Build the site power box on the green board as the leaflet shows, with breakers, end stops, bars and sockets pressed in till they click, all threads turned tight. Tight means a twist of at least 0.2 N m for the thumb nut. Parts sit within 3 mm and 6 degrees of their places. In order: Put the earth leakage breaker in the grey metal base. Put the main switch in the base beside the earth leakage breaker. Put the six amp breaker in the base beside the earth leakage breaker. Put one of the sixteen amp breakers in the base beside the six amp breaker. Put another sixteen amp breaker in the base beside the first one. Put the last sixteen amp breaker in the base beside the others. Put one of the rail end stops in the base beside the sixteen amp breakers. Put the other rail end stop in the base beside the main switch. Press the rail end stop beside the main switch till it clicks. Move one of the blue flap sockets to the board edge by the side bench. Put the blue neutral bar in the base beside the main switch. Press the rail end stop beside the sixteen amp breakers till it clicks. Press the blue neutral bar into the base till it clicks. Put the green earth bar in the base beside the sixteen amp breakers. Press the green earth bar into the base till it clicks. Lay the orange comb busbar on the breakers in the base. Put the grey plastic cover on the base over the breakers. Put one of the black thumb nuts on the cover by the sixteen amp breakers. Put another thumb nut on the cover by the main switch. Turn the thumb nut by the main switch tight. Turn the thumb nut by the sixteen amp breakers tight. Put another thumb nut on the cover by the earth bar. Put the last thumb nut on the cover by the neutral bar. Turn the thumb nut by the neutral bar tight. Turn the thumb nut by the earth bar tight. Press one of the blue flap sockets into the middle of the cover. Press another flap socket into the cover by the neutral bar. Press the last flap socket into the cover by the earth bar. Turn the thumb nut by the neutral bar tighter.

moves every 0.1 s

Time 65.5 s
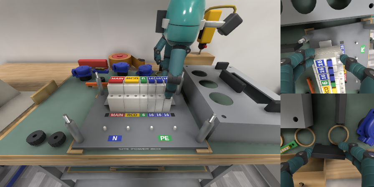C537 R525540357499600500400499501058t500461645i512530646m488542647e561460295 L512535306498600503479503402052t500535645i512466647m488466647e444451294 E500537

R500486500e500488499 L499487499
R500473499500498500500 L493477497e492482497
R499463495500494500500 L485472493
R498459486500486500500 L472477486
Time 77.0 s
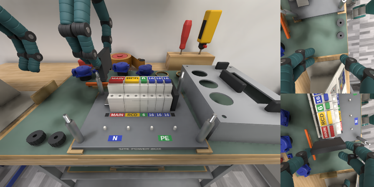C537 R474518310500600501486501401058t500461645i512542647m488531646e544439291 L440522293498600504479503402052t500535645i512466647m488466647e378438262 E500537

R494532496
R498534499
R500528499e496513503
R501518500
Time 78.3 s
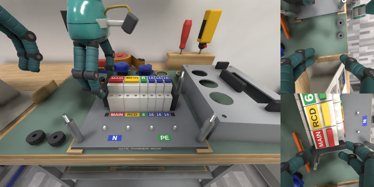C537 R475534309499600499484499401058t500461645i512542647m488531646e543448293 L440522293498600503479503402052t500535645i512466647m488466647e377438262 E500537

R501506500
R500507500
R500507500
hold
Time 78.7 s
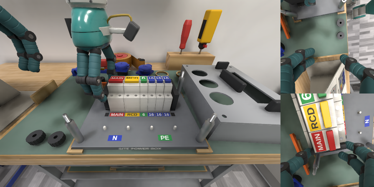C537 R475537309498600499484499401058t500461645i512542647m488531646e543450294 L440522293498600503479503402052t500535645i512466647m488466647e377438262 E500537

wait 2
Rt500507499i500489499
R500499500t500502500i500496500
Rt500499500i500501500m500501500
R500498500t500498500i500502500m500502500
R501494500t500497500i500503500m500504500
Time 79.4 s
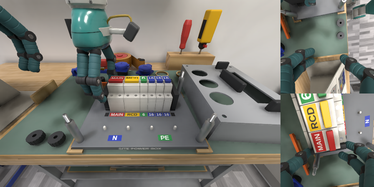C537 R475537309498600499484499401061t500459645i512544647m488531646e542450294 L440522293498600503479503402052t500535645i512466647m488466647e377438262 E500537

R501489500500501500500t500501500i500500499m500497501
R499488499500503499500t500505500i500497500m500498501
R498490498501505499500t500509499i500494500m500495500
Rt500503500i500497500m500498500
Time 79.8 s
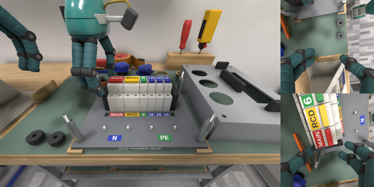C537 R475532308499600500480500402056t500463645i512542647m488530646e543447293 L440522293498600503479503402052t500535645i512466647m488466647e377438262 E500537

R499499500t500505500i500490500m500498500
Rt500504500i500488500e497497499
Ri500489500
R500500500t500504500i500495500
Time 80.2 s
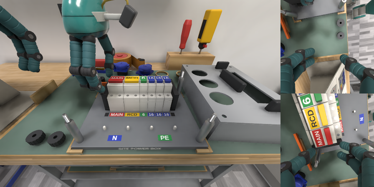C537 R474532308499600500479500402045t500468645i512532647m488528646e542446293 L440522293498600503479503402052t500535645i512466647m488466647e377438262 E500537

R500501500t500502500i500499500m500499500
R500503500t500505499i500497499m500496499
R500504500t500501500i500498500m500499500
R500506500t500505499i500495499m500497499
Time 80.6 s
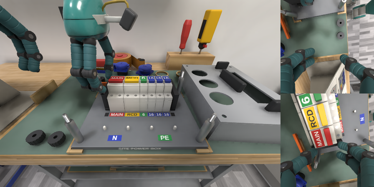C537 R474533308499600500479500402039t500471645i512529646m488526646e542446293 L440522293498600503479503402052t500535645i512466647m488466647e377438262 E500537

R500508500t500499501i500499501m500502501
R501512500
R501514499
hold
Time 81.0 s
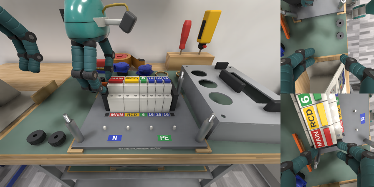C537 R474534308499600501479500402039t500471645i512528645m488528647e541447293 L440522293498600503479503402052t500535645i512466647m488466647e377438263 E500537

R501514500t500498502
Ri500501502
hold
hold
R501506500t500494502i500504503m500504500 Lt500502500i500497500m500498500
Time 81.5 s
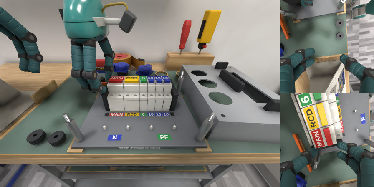C537 R474533309499600501479501402039t500471645i512528646m488528647e541447293 L440523293498600503479503402052t500535645i512466647m488466647e377438263 E500537

R501499500i500505503
R500493501499500500500t500493501i500507502m500503500 Lt500502500
R502486500i500507501 L500498501
R508477499t500500499i500501499e510483496 L502499503500496500500
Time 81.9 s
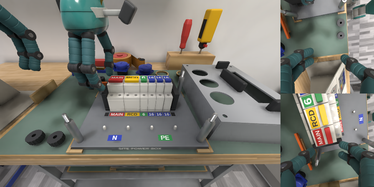C537 R474531308500600500479500402049t500465647i512532648m488531647e543445293 L440522293498600503479503402056t500537645i512464647m488464647e377438262 E500537

R517474498t500502499i500499499e518479496 L505500508500489500500
R533480499t500503499i500498499e533481497 L510501515500479500500
R548490497e545487497 L514502522499470500500
R554495497e550488494 L517500527499463500500
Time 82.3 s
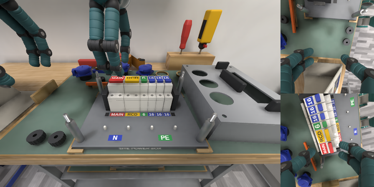C537 R488521307499600500479500402047t500467646i512532647m488531647e557437291 L444522299497600502510502400056t500537645i512464647m488464647e383438268 E500537

R550499496 L518500529500460500500
R536501497 L518501529500459499500e525500521
R522500499 L518500530500458499500e525499519
R511500499 L517501530500458500500e525501518
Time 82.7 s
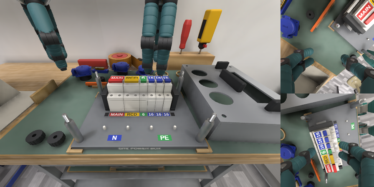C537 R504521306499600500480500402047t500467646i512532647m488531647e572435288 L451522311497600500560502420056t500537645i512464647m488464647e393438277 E500537

R503501500 L517501530501458500500e525502516
L518500530501458499500e526502515
L518501529500459499500e526503514
L518501529500459500500e527504514
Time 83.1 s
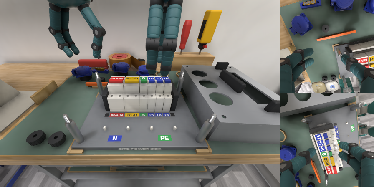C537 R506521306499600500480500402047t500467646i512532647m488531647e573435288 L459522324498600498596502472056t500537645i512464647m488464647e405439284 E500537

L519500530501458500500e528504513
L519501530502458500500e529505512
L518502530502458500500e530506511
L518509529501459499500e531512511
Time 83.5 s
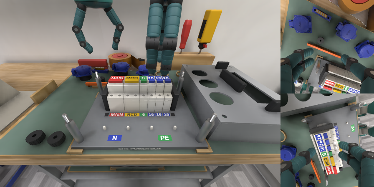C537 R506521306500600500479500402047t500467646i512532647m488531647e573435288 L467522337498600498593502535056t500537645i512464647m488464647e418441290 E500537

L518518529501459499500
L516527528501462500500
L515534524501466500500
L511527517501475500500
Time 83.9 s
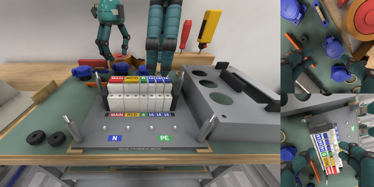C537 R506521306500600500479500402047t500467646i512532647m488531647e572435288 L475534351500600498552502586056t500537645i512464647m488464647e433453295 E500537

L506516510501485500500
L502508505
L500504501501499500500
hold
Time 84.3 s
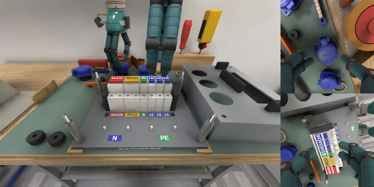C537 R506521306500600500479500402047t500467646i512532647m488531647e573435288 L477538354500600499540501592056t500537645i512464647m488464647e437457295 E500537

hold
L500504500500499500500
L500508500501499500500t500496500i500504500m500504500
R500500500 L500510500t500495499m500504499
